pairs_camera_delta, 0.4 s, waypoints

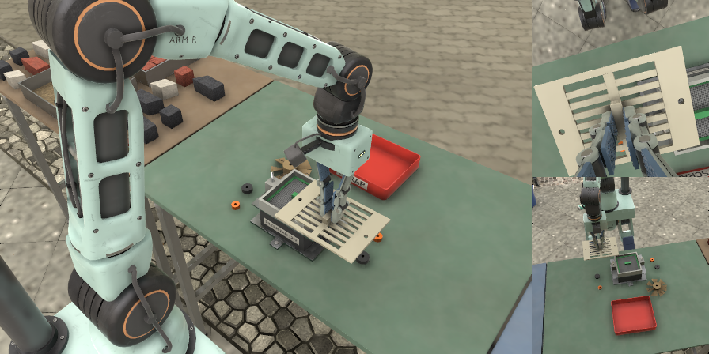R 120 57 850, 5 74 67, -74 -42 52, 11. Base. Camera 812, -6 -73 -68

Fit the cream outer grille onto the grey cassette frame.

position x=-39 y=-52 z=+88 rotation rx=+0.5 ry=+0.1 rz=-0.4 grip=-11 | base forward=+0 left=+0 turn_left=+0.0
